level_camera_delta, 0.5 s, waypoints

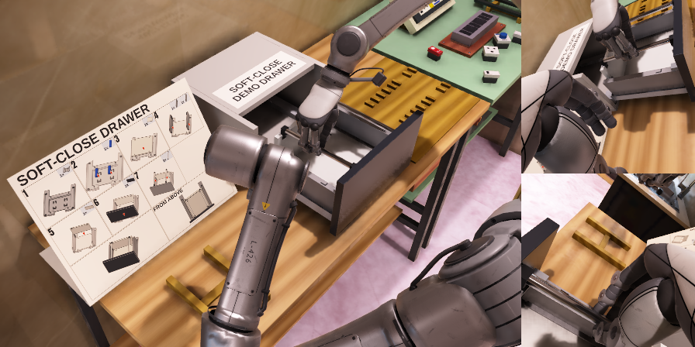R 127 801 876, 2 100 -1, -70 1 -72, 7, tips 16 38 134, 26 60 135, 7 61 135, -11 46 60. L -7 714 644, 0 100 0, -13 0 -99, 46, tips 13 -20 134, 25 -82 136, 6 -82 135, -11 -82 131. Base. Camera 976, 0 71 70, 100 0 0

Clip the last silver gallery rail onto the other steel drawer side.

R499508499501500501493t502521493i498488495m499492496r500499500 L500500500500500500500t500500500i500500500r500500500 B500500500
